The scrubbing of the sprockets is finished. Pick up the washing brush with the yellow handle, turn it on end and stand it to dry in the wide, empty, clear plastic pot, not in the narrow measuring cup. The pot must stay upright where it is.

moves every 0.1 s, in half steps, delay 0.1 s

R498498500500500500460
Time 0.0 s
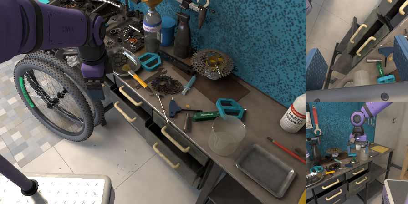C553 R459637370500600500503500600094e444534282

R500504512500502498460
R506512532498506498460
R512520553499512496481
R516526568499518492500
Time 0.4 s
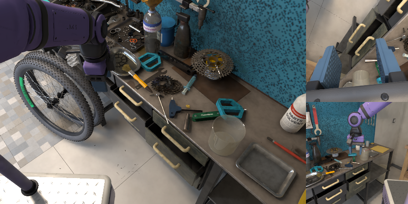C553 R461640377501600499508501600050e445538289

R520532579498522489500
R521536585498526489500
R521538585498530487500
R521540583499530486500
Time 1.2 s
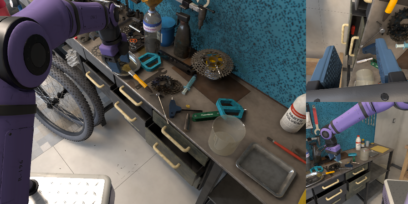C553 R470658414517598491550500587050e444568325

R517556574498528487500
R516560568498526487500
R515558560500522490500
R511554549499516492500
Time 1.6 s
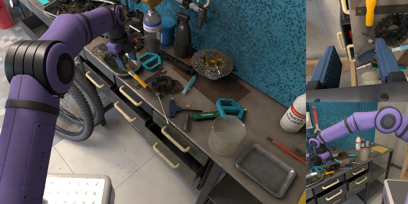C553 R474672430523596485566496575050e444593339

R510546534499510496500
R505538525500504498500
R503524515
hold
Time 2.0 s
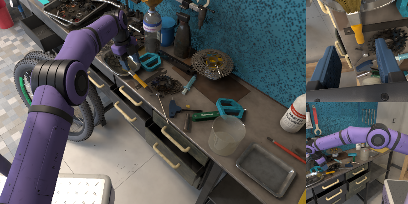C553 R475680436524596483569495572050e445609345

R498498500
hold
hold
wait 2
R496494497
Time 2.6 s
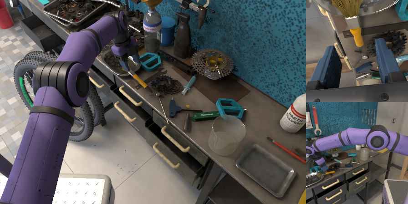C553 R475681436524596484569495572050e445609345

hold
R498496498
hold
hold
R505516493502500500494
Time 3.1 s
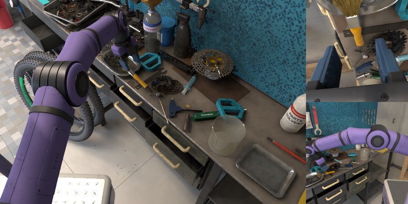C553 R475680436524596484569495572050e445608345

R513536486504502503500
R513546484503504505500
R510546488
R508542491502502500500
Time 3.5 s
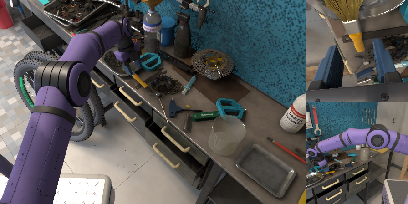C553 R478688434522596485571495571044e447609345

R508536491
R505526493502500500500
R503518494
R501508496
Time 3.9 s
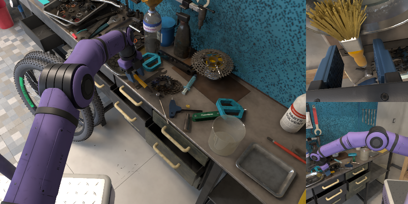C553 R480696433521597486571495570044e448611345

hold
hold
R498496498500500500460
R498496498500500500460
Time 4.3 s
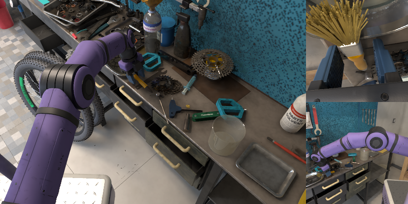C553 R480697433521597486571495570036e448611345

R498498500500500500464
hold
hold
R498498498
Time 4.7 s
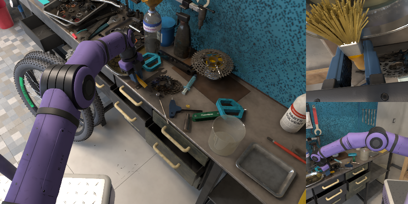C553 R480697433521597486571495570020e448611345

hold
hold
R501482494
R503464493
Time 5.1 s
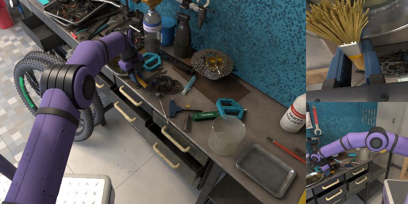C553 R480696432521597486571495570020e448610345

R508442489502500502500
R515430485503500505500
R523418476509500508500
R528414469512500512500
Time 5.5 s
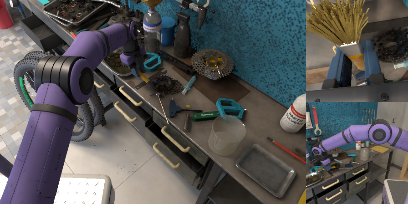C553 R484682429518598489571495570020e451597340

R540412461515502515500
R547420454515500517500
R552428449517500517500
R557436444519500520500
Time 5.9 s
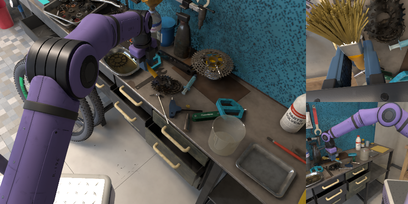C553 R494665420506600501572495570020e460578328

R562444440519500520500
R564450439519502520500
R567456435520502522500
R567462433522500522500
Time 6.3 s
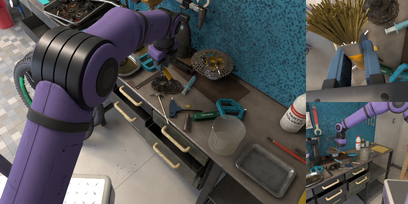C553 R509654407490598516573497568020e475565312

R567470433521500520500
R569474434521500520500
R570476432520500522500
R570480430520500522500
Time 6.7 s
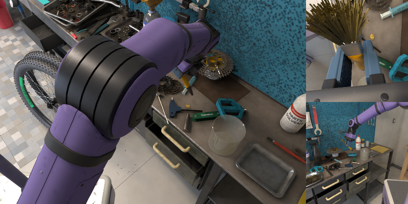C553 R525649393474592531573498568020e490560296

R572484430519500520500
R574486430519500518500
R570490432517500517500
R570492432515500517500
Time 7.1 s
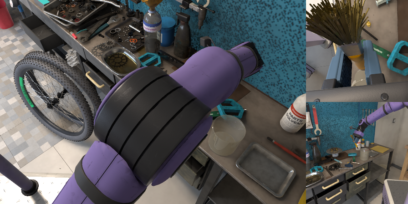C553 R542646378462582543573499568020e503560283

R562494438514500515500
R552496449510500510500
R542496459507500507500
R533498467505500505500
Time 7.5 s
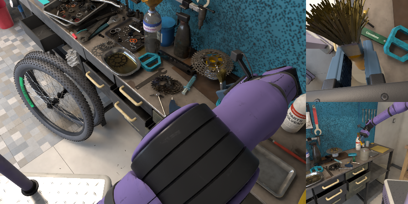C553 R554645367455574549573500568020e512564274

R518498481
hold
hold
hold
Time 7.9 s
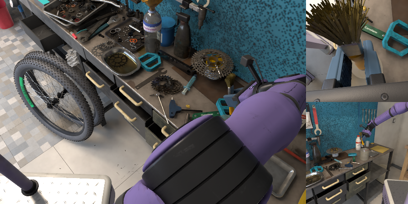C553 R557645365454573550574500568020e514565273

R499522496
R499548494
R501568494
R503576493
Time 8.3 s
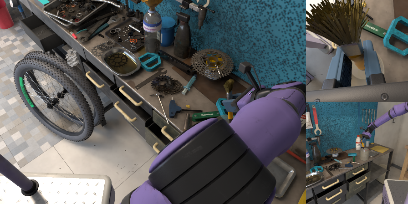C553 R557655364454573550573500568020e517569273

R504576491
R504570491
R503560493
R503548493
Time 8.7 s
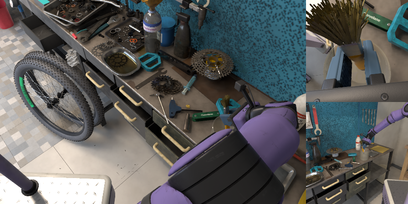C553 R559671362454573550573500568020e522576275

R501536492
R501526494
R500510498
hold
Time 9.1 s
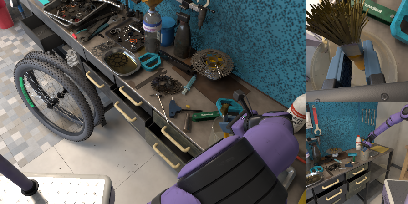C553 R560677361454573550574500568020e525580275

hold
R498498500500500500511
hold
hold
hold
